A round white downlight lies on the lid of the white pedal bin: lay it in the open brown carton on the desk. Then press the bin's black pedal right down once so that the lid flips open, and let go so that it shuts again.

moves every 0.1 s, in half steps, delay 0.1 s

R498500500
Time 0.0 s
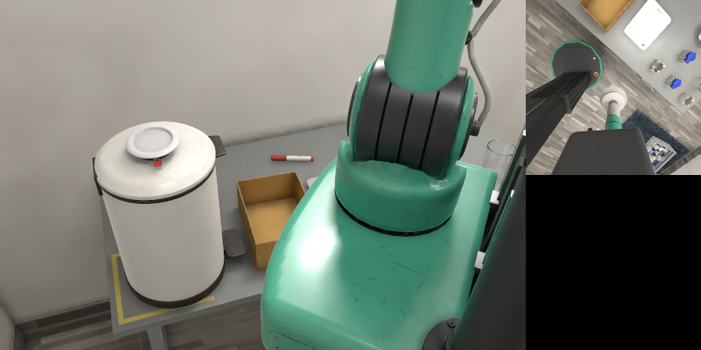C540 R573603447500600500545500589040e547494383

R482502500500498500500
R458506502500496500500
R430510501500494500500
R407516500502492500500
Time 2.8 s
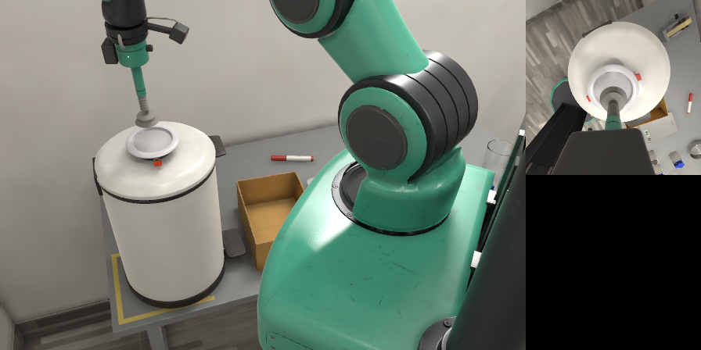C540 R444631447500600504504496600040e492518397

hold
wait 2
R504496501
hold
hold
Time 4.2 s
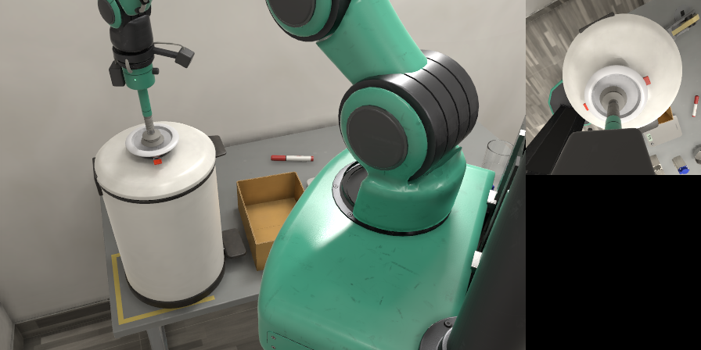C540 R445642446500600504504496600000e490522400

hold
R497492504
R495478505
R497458504
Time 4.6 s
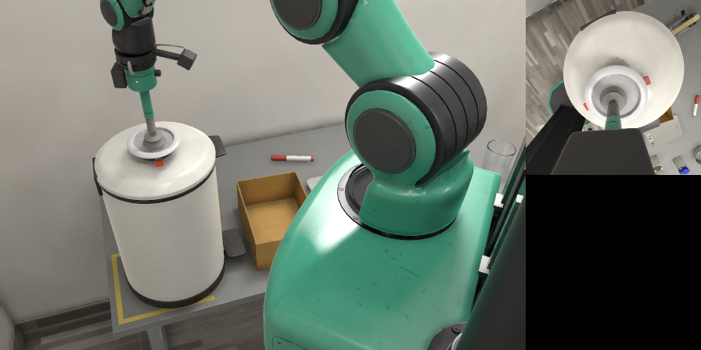C540 R445640446500600504504496600000e490522400

R500452500
R500466500
R500488502
hold
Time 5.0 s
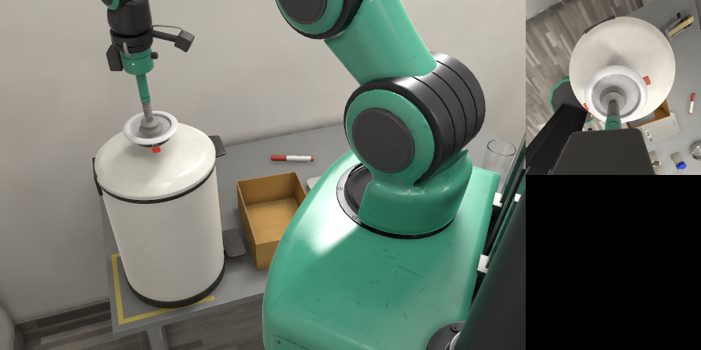C540 R446633445500600504504496600000e492519398

R497502506
R501500506
R516492514
R537488523
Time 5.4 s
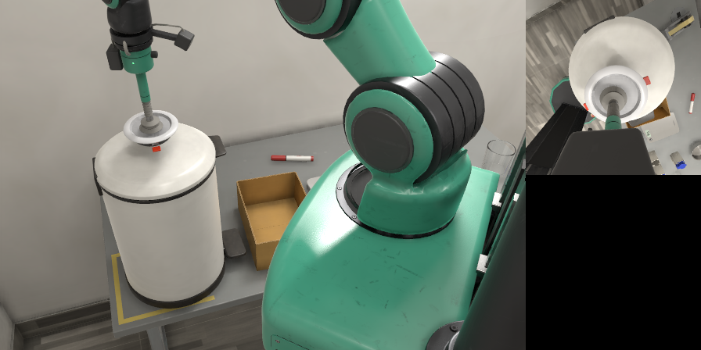C540 R446633446500600504504496600000e492519398

R561492536498500500500
R579502546
R589512549
R595520546498500498500
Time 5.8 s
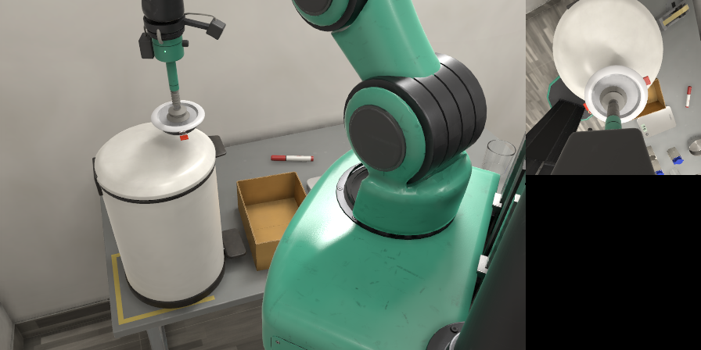C540 R460632454499600503504497600000e499516401

R595528544
R591536544
R585544545500498500500
R581552546
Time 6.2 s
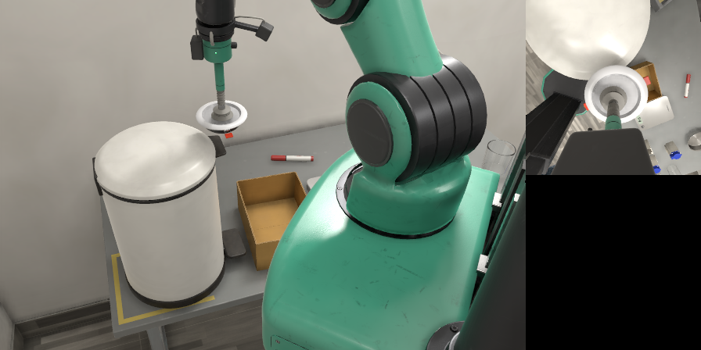C540 R480638463499600502504498600000e507517407

R574562543498500498500
R564572542
R551582538
R541592533500500500500
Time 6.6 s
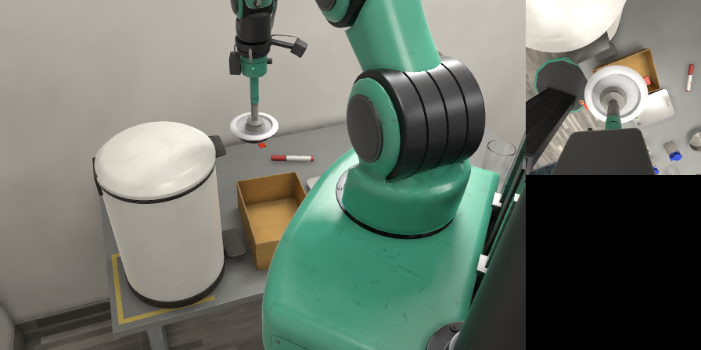C540 R496652471499600500503500600000e514526417

R528598531
R522602527
R520602526
R519604522500500498500
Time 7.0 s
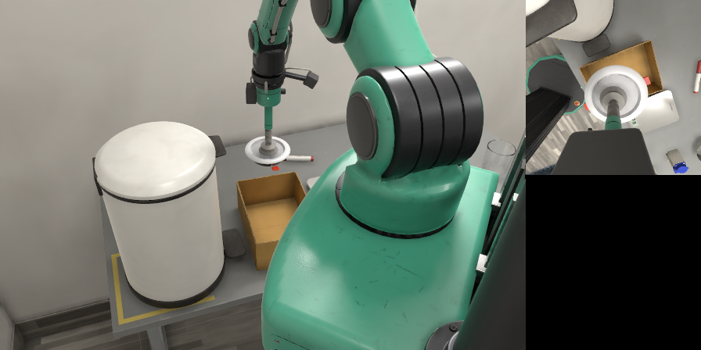C540 R502673477499600499503501600000e516543426

R517604520
R515608518
R510604517
R506598513
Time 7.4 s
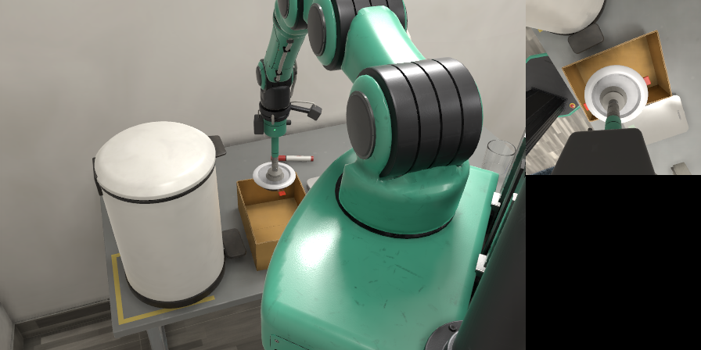C540 R506699481500600498503502600000e518570431

R502578512
R501558508
R501532506
hold
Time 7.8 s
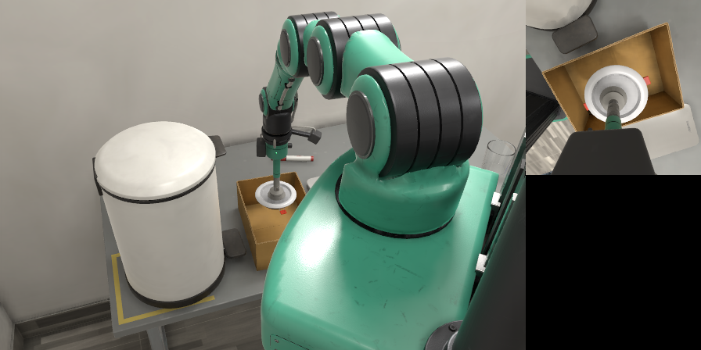C540 R507711482500600499503501600000e519584430

hold
hold
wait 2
R497502504
R495504505
